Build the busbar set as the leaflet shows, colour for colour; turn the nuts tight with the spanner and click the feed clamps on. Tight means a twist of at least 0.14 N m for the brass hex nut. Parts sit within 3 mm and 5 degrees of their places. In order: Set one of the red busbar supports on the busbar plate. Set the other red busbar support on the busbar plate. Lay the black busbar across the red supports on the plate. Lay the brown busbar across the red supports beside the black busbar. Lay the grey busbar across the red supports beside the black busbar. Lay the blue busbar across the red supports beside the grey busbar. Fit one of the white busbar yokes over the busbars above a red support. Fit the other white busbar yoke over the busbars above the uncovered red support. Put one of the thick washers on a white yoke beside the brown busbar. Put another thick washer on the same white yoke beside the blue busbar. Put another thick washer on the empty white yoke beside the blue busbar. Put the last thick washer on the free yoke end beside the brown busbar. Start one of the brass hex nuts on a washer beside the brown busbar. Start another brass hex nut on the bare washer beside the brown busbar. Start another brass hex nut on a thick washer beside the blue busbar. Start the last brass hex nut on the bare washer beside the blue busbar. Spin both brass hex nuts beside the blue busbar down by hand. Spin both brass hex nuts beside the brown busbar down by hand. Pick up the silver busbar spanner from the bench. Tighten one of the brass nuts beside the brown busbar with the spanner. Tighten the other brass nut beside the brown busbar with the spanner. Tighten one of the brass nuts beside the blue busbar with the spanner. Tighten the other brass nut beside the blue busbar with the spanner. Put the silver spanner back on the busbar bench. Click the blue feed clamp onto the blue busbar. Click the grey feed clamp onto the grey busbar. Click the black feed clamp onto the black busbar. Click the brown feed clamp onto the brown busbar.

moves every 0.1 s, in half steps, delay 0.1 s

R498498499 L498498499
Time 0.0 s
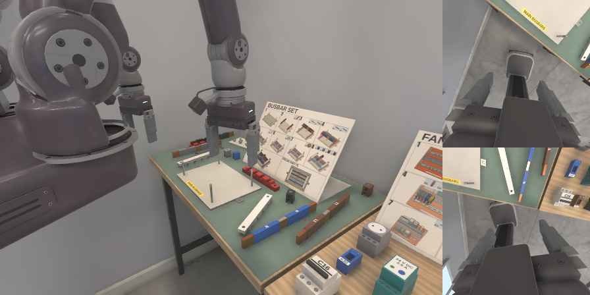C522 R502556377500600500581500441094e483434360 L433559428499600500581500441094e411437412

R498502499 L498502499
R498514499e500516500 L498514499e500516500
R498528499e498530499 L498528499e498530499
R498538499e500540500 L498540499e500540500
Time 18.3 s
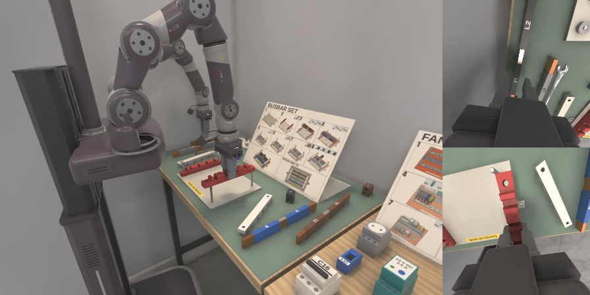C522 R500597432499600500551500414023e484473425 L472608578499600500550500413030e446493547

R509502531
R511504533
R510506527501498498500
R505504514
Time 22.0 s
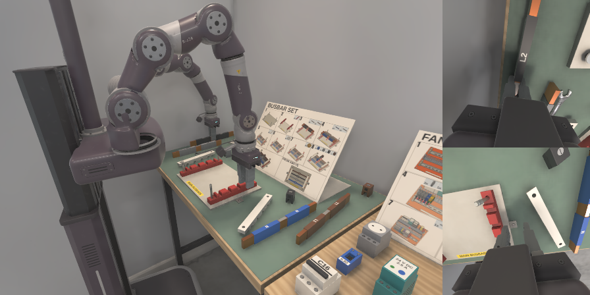C522 R520606427499600500555501416030e497484418 L482619582499600499549500413009e452504549

R590494420498494499500 L501430420500532500500
R590496420498494499500 L502442398499540502500
R593496422500494497500 L503458386499544502500
R592498424500494497500 L503468386499546502500
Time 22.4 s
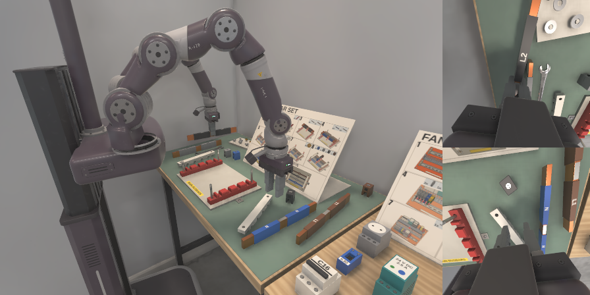C522 R540605410499600500558501419030e504490407 L483607564500600500525500403009e453489537

R588498426498494499500 L503470386499546502500
R582500431498494499500 L502470385497546500500
R559508449 L502470388497546500500
R538516468 L502470385499548502500
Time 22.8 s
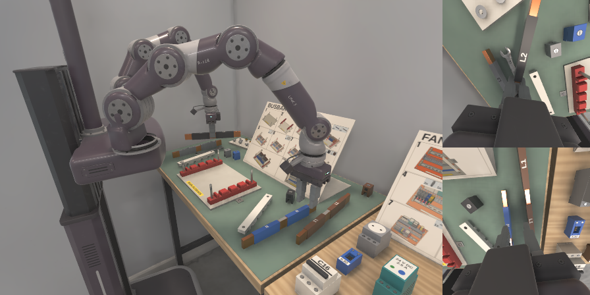C522 R559605395499600501562501421030e510501399 L484601539500600500489500401009e455481522

R518512486 L502470388500546500500
R504504495 L502474388498546499500
L502480385497548500500
L502486385499548502500
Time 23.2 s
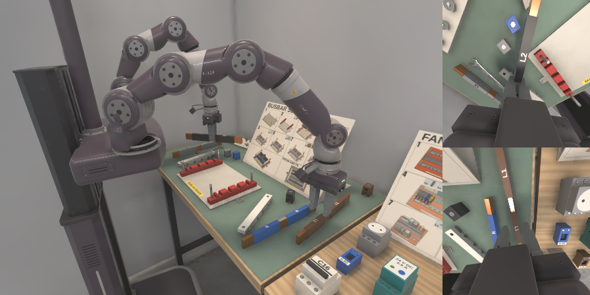C522 R563607392499600500562501421030e511504398 L485596511499600500450500413009e455476505

L503496386500546500500
L503506386498546499500
L501516392497544500500
L500522404497540500500
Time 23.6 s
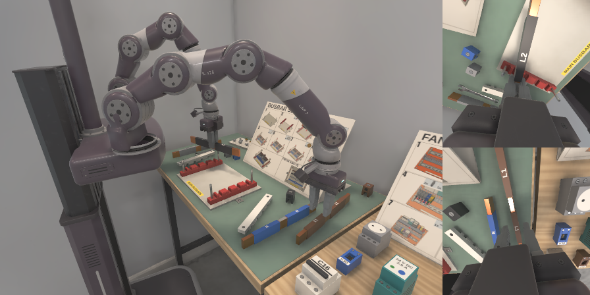C522 R563607392499600500562500421030e511504398 L486598490499600501426500432009e457477490

L500524431498530499500
L499522457498518499500
R498496503500498500500 L497512480500508500500
L496500495500502500500
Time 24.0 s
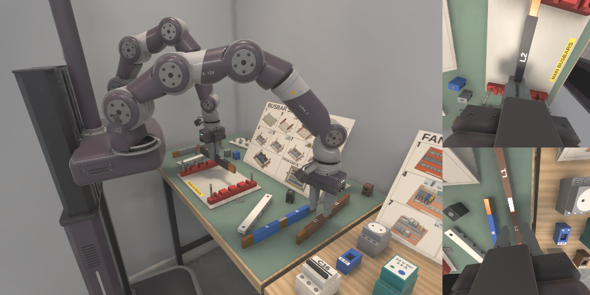C522 R563607392499600500562500422030e511504398 L486604476499600501414499448009e460482482

R497498500 L500494500
hold
L500496497
L510502480
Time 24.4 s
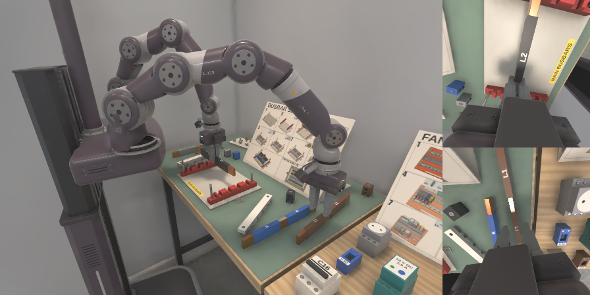C522 R563607392499600500562501422030e511504398 L486605476499600500414499448009e460482482

L520508462498502499500
L521518461
L515524469
L506514485
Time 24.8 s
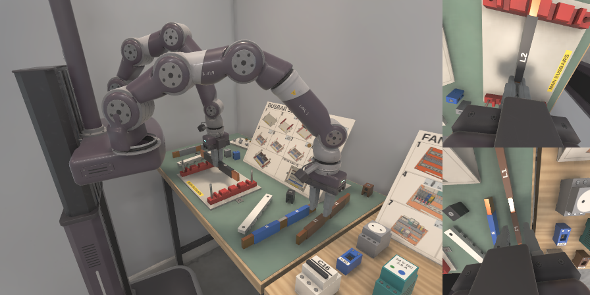C522 R563608392499600500562501422030e511504398 L491610468499600500414499449009e463488477

L500502497
L498502503
L496506502
L497510500
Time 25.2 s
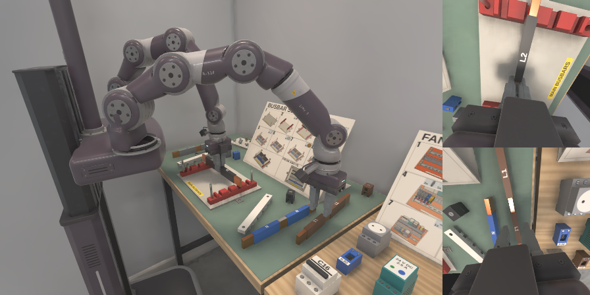C522 R563607392499600500562500422030e511504398 L491612468499600500414499449009e464490476

L497510500
hold
hold
hold
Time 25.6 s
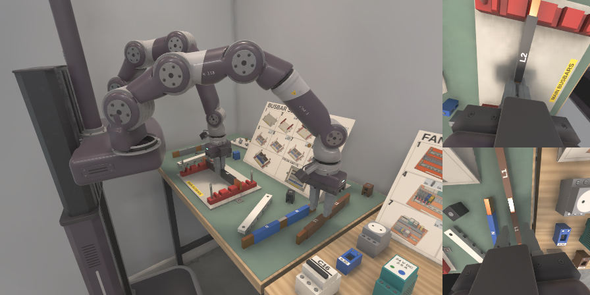C522 R563607392499600500562501422030e511504398 L491614468499600500414499449009e465492476

hold
hold
L498494503
hold
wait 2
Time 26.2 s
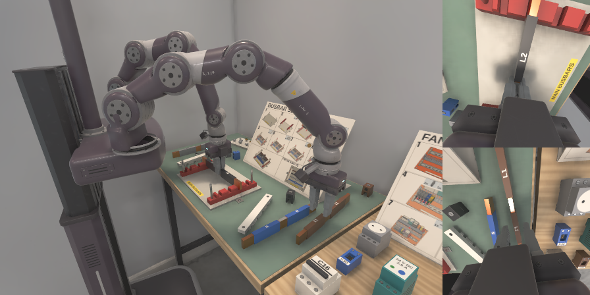C522 R563608392499600500562501422030e511504398 L491614468499600500414499449009e465492476

R514502518 L497498500
R533510533 L497500500
R537522534
R531530529 L497500500498500499512
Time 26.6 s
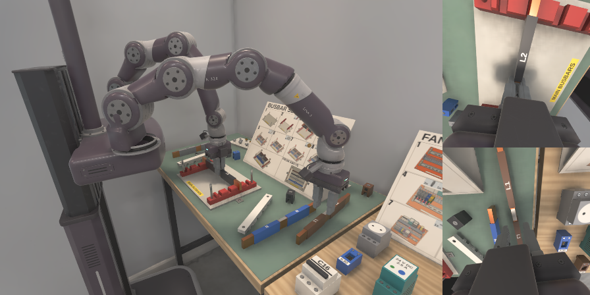C522 R569610397499600500562501422030e514511401 L491615468499600500414499449009e465493476

R516532519501502498500 L497500500
R503532507
R497530500
R497524500 L497494500
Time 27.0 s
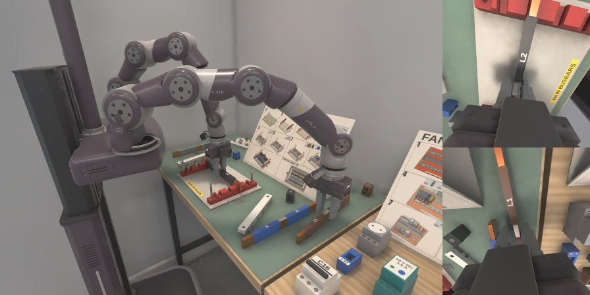C522 R571618399499600501562501421030e516519402 L491615468500600500414500449021e465493476

R499512502 L497470500
R497502500498500499470 L495446504500498500508
R497496500 L486442522500488500500
L474454546500474500500
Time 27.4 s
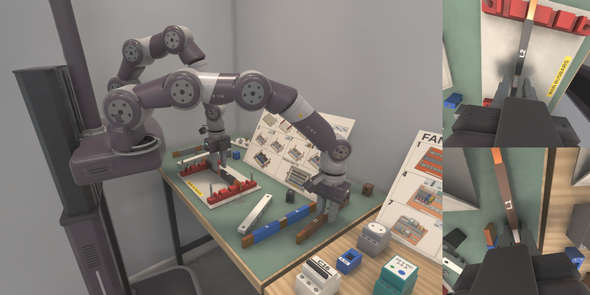C522 R571620399499600500562500421009e516521402 L489605471500600500418500443029e461485478

L462476573500458500500
L451494595500446500500
L448500603502440501500
L445502603500438503500
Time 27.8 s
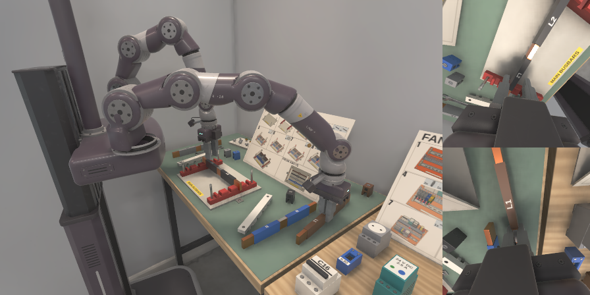C522 R571620399499600500562500421009e516521402 L481603488500600499442500418029e457479491

R497488500 L445502603500438500500
R496474499 L445502603502440501500
R487438493 L443502602502440501500
R474404488 L442504604502438501500
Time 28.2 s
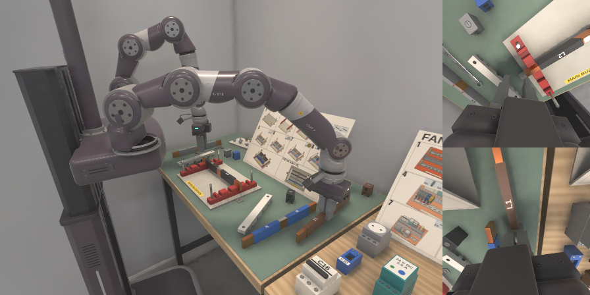C522 R570615398500600500562500421009e515515402 L470603510500600499485499401029e453477507

R457382488 L442504604502440501500
R443380493 L443504607500438500500
R431398510500498500500 L443506602500440500500
R426420531499490502500 L449508594502446501500
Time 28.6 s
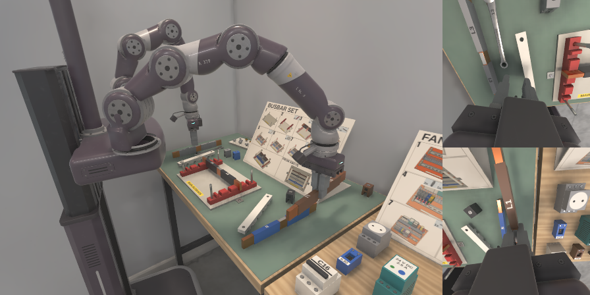C522 R559593397501600500562499422009e505490401 L458604532500600498531498405029e445478525

R423458555500466503500 L462516569502460501500
R420492573500442503500 L476522544502474501500
R420506583499432502500 L486516522
R423506590499430502500 L493506507503496500500
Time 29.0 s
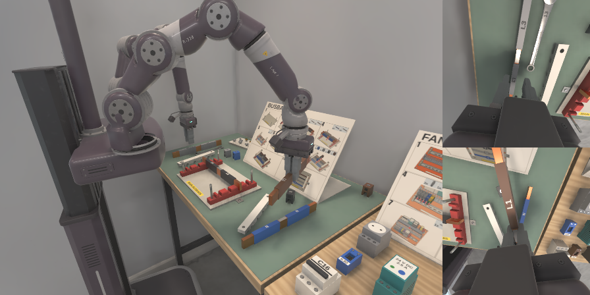C522 R542589412500600500587500451009e497479410 L453608543500600498550499413029e442482534

R425508594500434500500
R424508598502438501500
R427506598500442503500
R429508599500444500500
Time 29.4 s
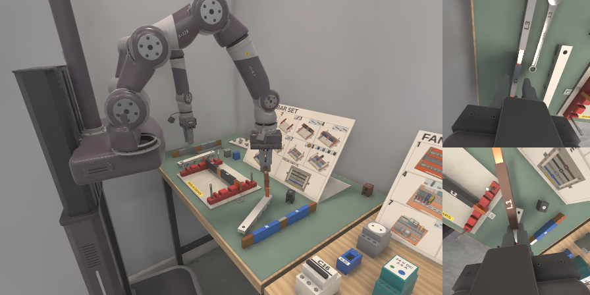C522 R526592433500600499600500497009e491476423 L453608543500600499551499414029e442482534

R430510600500446500500
R431510603502448501500
R434518595502452501500
R440528587500456500500
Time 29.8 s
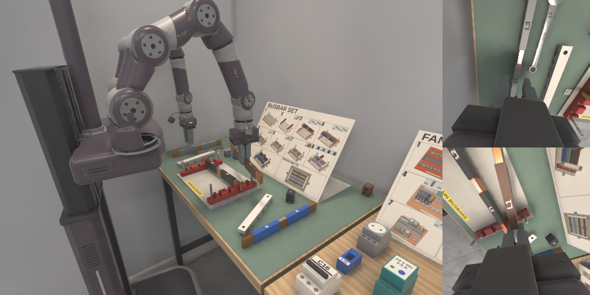C522 R510598457500600499592500539009e484478437 L453608543500600499551499414029e442482534

R457530563502468501500
R473528537502480501500
R487516515
R495502504
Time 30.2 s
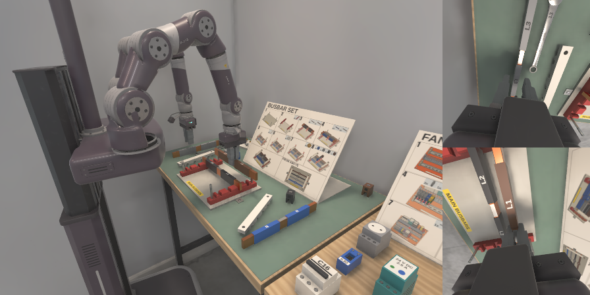C522 R505603464500600499586501551009e483483446 L453608543500600499551499414029e442482534

hold
hold
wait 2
L500498497
L501498496
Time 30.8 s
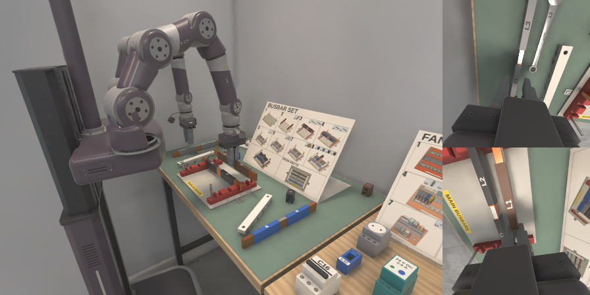C522 R505603465500600499586501551009e483483446 L453608543500600499551499414029e442482534

hold
hold
hold
R486502519500498500500
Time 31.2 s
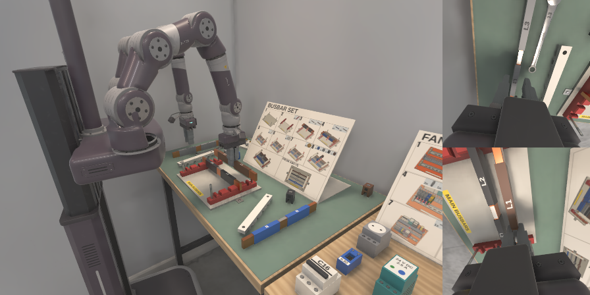C522 R505603465500600499586501551009e483483446 L453608543500600499551499414029e443482533

R473510537
R473520537501498498500
R480524528
R488514513
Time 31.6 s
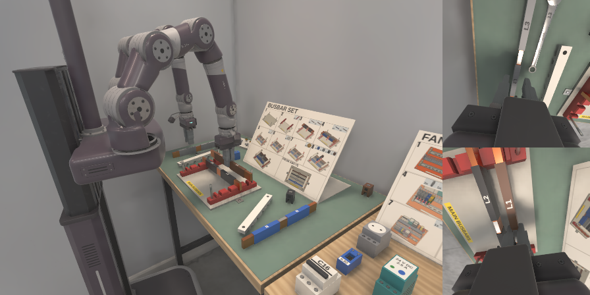C522 R501609472500600499586500552009e481487452 L453608543500600499551499414029e443482533

R496502502
R498502496
R498508496
R500510497
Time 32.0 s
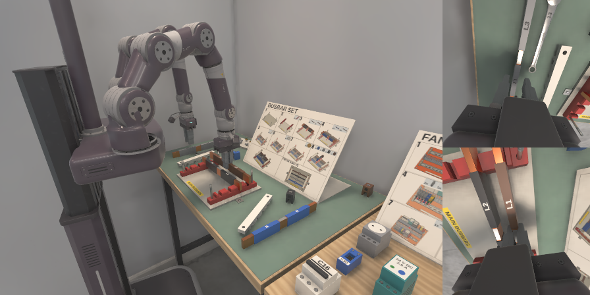C522 R500611473500600499586500552009e482490453 L453608543500600499551499414029e443482533

R498508499
R498502499
hold
hold
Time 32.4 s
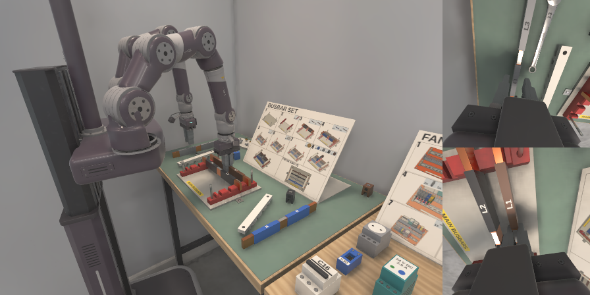C522 R500613473500600499586500551009e482491454 L453608543500600499551499414029e443482533

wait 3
R500494497
hold
hold
R500496497 L520504510500500500493
R500500497 L541512522
L544524524502500501500
